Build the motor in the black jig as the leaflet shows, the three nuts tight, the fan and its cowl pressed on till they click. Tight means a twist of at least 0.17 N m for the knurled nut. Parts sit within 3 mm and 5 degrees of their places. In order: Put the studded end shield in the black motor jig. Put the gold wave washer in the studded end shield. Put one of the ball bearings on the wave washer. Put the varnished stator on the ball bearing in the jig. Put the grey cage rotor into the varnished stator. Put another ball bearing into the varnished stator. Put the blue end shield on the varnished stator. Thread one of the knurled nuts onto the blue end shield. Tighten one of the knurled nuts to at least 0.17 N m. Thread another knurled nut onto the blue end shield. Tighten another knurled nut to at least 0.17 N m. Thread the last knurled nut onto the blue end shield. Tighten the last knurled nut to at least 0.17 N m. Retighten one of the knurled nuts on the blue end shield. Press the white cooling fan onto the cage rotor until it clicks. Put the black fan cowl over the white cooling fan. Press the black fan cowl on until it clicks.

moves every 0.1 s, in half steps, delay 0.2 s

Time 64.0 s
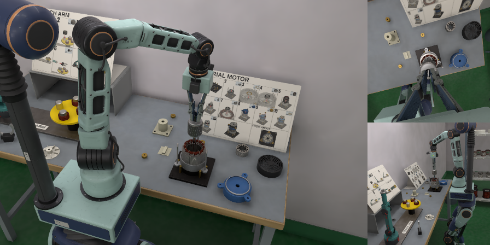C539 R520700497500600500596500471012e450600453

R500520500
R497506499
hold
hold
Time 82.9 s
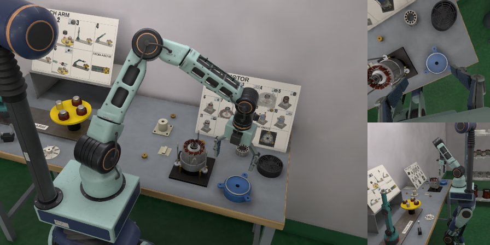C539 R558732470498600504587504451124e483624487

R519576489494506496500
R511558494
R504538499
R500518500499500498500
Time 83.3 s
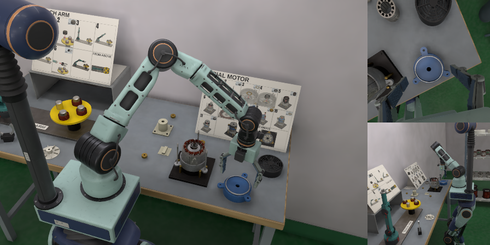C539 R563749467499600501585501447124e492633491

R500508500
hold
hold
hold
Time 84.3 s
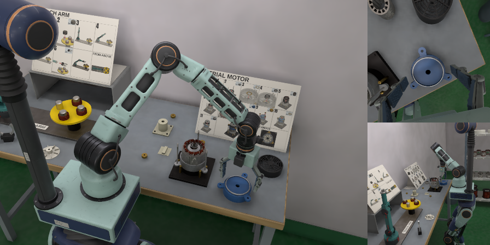C539 R563753468500600500585500447124e494636491

R500526500
R500520500
R500510500
R500504500
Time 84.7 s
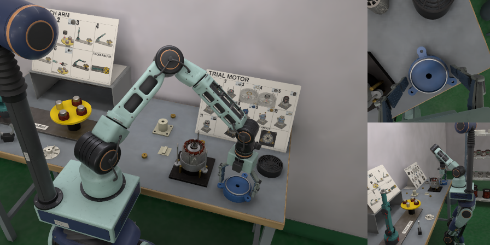C539 R563761468500600500584500446124e496639492

hold
R500500500500500500472
hold
R500500500
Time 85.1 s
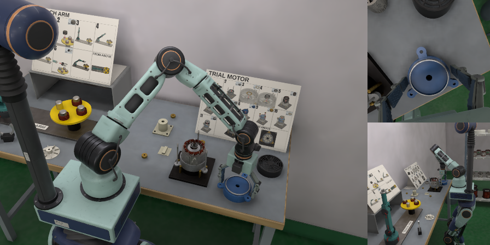C539 R563761468500600500584500446123e496639492

hold
hold
hold
hold
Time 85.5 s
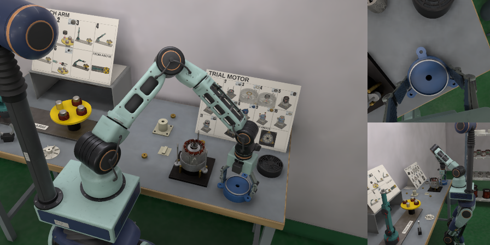C539 R563761468500600500584500446108e496639492

hold
R500482500
R500460500
R502428499
R500404500e464460494
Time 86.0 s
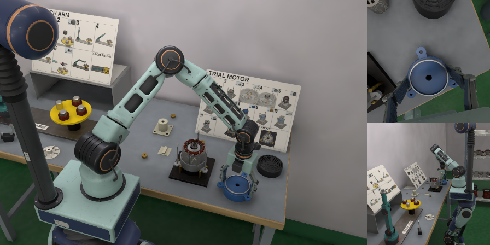C539 R563757468500600500584500446108e495637492

R500396500
R499398503
R488410508501496502500
R474422518501492502500
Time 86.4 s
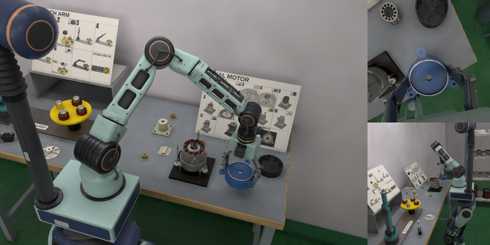C539 R563736468501600500584500446108e486628489

R453434534500488500500e437460497
R434444547500488500500
R424456555498486501500
R421464558499486503500
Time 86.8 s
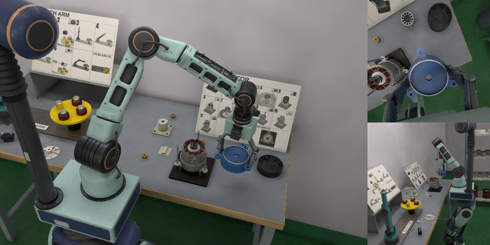C539 R553721475501600500588499453108e472618487

R417470559501486502500
R415476560501486502500e424472478
R417484559501486502500e431480480
R421496558501488502500
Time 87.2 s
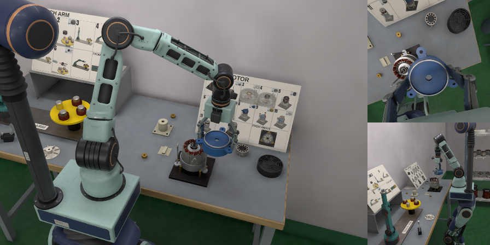C539 R533714488501600500593499463108e454610483

R436514546501490502500
R456530531501492502500
R479540518501494502500
R494540506
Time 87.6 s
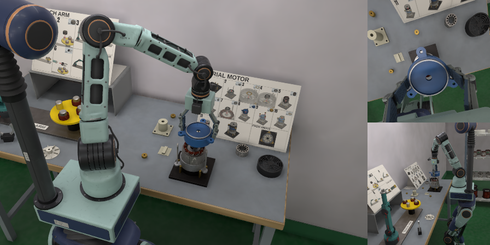C539 R521719497500600500595500470108e444608479

R498528501
R500512500
R500502500500500500500
R500500500
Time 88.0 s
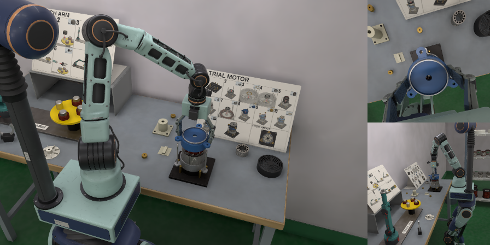C539 R521724497500600500596500471108e446609482

hold
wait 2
R499504498
R499512498
R499518498
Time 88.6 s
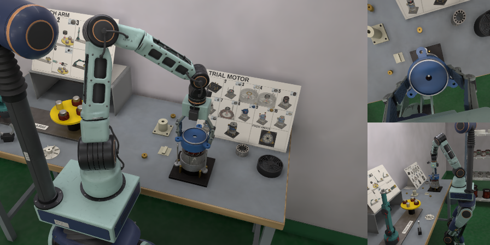C539 R521724497500600500596500471108e447609483

R499520498e504510518
R500522500e507512519
R500524500
R500520500
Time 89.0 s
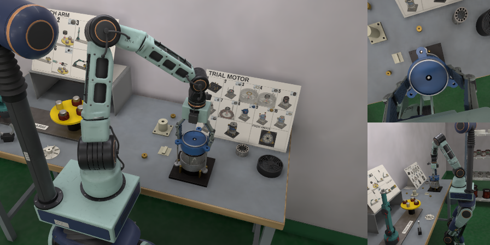C539 R520729497500600500596500471108e448611486

R500516500
R500508500
hold
hold
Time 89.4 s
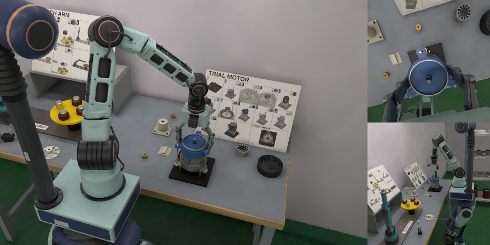C539 R521733497500600500596500471108e449613488

R499502498500498500514
hold
R500502500
hold
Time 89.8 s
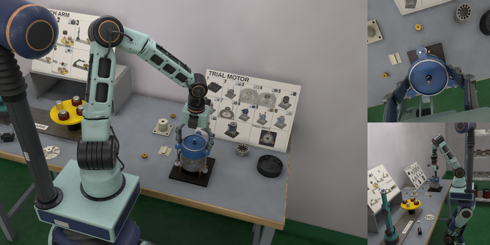C539 R520733497501600500596499472113e449612487

R500492500
R500476500
R500454500
R500434500
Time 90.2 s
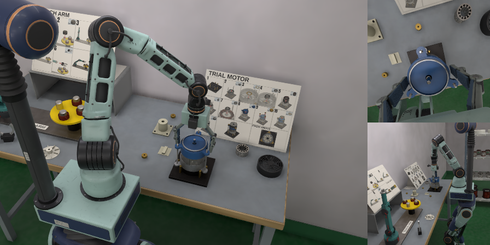C539 R521732497500600500596500472122e448612486

R498430507e477484470
R496440518499498503500e479490482
R489462542499496503493e485500501
R484484569500494500500e485510522
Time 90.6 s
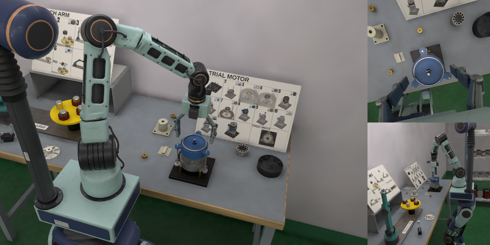C539 R520719498501600500596499472122e444608480

R477504591500492500477e484522540
R476516600500492500500e490528548
R477524602500492500474e493532551
R476530604500492500500e494536553
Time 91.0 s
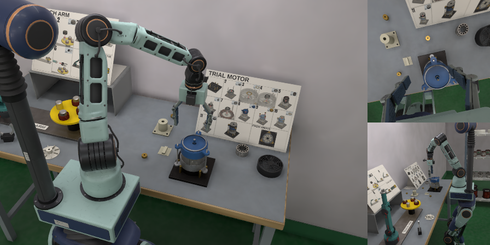C539 R516716514500600500597500476103e441612487

R476534604502492499476e495540553
R477534604503492501500e495542553
R477534602503492501474
R477534602502492499500
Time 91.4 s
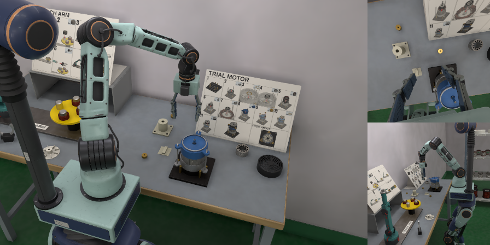C539 R511723536500600499598500482072e439621499

R476536600502492499480
R476536600502492499500
R479540601504492499500e503558545
R478544599504492499500e506564547
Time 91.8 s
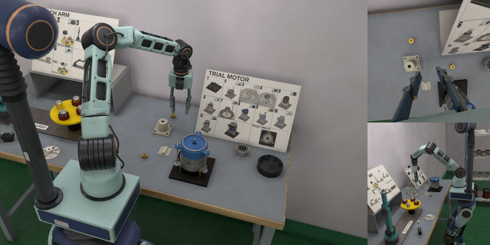C539 R505731558500600499599500488041e440632510

R478552593502492499500e511564543
R482560581502492499500e514564540
R487562560504494499500e513554531
R494558532504496501500e507538519
